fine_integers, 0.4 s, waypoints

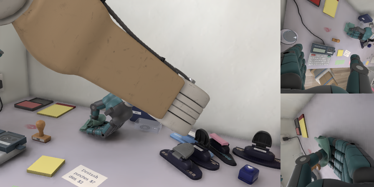R 530 -514 33, 56 45 -70, -56 -43 -71, 0, tips 0 -12 176, 43 9 182, 14 9 182, -14 9 182, -43 9 182. L 598 -119 270, -15 -40 -90, -40 -81 42, 156, tips 0 97 180, 43 -93 183, 14 -93 183, -14 -93 183, -43 -93 183. Camera -293 -282 426, 86 -43 -29, -43 -90 7
52991,-51361,3254,-21446,10507,-4266,0,0,-1237,17614,4273,878,18185,1424,883,18187,-1424,882,18187,-4273,873,18183,59835,-11888,27010,26355,-6052,-783,15640,0,9660,18024,4273,-9338,18343,1424,-9338,18343,-1425,-9338,18343,-4273,-9338,18343

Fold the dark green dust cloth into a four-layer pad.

52894,-51349,3472,-23288,11388,-3315,0,0,566,16713,4273,128,17843,1424,142,17847,-1424,141,17847,-4273,121,17842,59824,-11904,27013,26356,-6052,-781,15640,0,9662,18022,4273,-9338,18343,1425,-9338,18343,-1424,-9338,18343,-4273,-9338,18343
